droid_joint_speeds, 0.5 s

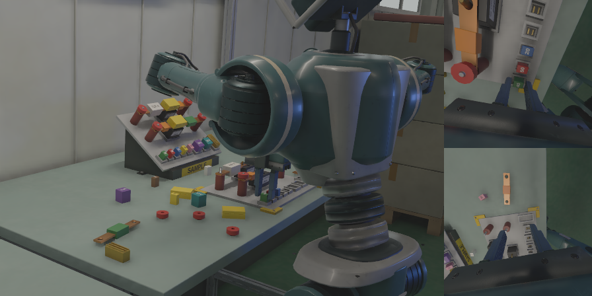R joints 108 78 -101 113 -84 95 -75, 386 -377 166, -1 0 -100, -94 -33 1, 50. L joints 95 -7 -108 103 -89 71 34, 281 -102 38, 0 0 -100, -97 -25 0, 28. Torso joints 370. Base. Camera -612 906 480, 71 -67 -24, -67 -74 7

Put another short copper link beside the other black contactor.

[-0.28, -0.08, -0.28, -0.50, -0.15, -0.51, -0.03, 0.61, 0.21, 0.07, 0.27, 0.06, 0.25, 0.20, -0.04, 0.75, 0.001, 0.000, 0.000, 0.000]
